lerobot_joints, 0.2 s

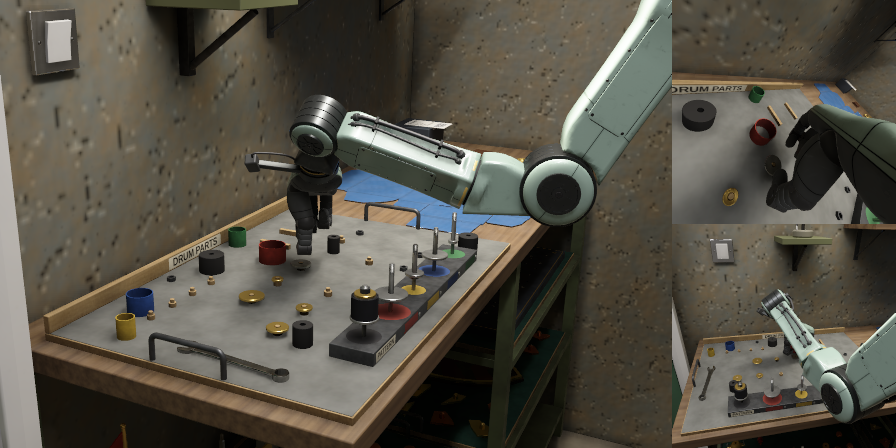R joints -26 22 86 -36 -96 68, 645 150 50, 0 0 -100, 65 -76 0, 25, tips 22 25 129, 22 87 131, 8 52 89, -13 48 79. Torso joints 711. Base. Camera -164 1154 514, 57 -76 -31, -80 -60 1
{"j1.pos": -26.2, "j2.pos": 22.0, "j3.pos": 85.6, "j4.pos": -36.1, "j5.pos": -95.7, "j6.pos": 68.5, "grip.pos": 22, "thumb_x.pos": 21.8, "thumb_y.pos": 25.4, "thumb_z.pos": 128.9, "index_x.pos": 22.4, "index_y.pos": 87.0, "index_z.pos": 130.6, "middle_x.pos": 7.9, "middle_y.pos": 52.4, "middle_z.pos": 89.3, "ring_x.pos": -13.4, "ring_y.pos": 48.2, "ring_z.pos": 79.4, "t1.pos": 710.9, "forward.pos": 0.0, "left.pos": 0.0, "turn_left.pos": 0.0}

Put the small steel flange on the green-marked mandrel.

{"j1.pos": -26.3, "j2.pos": 21.7, "j3.pos": 83.8, "j4.pos": -36.0, "j5.pos": -94.0, "j6.pos": 69.7, "grip.pos": 22, "thumb_x.pos": 21.8, "thumb_y.pos": 25.1, "thumb_z.pos": 129.0, "index_x.pos": 22.4, "index_y.pos": 87.9, "index_z.pos": 130.6, "middle_x.pos": 7.9, "middle_y.pos": 52.4, "middle_z.pos": 89.4, "ring_x.pos": -13.4, "ring_y.pos": 48.2, "ring_z.pos": 79.5, "t1.pos": 710.9, "forward.pos": 0.2, "left.pos": 0.0, "turn_left.pos": 0.0}
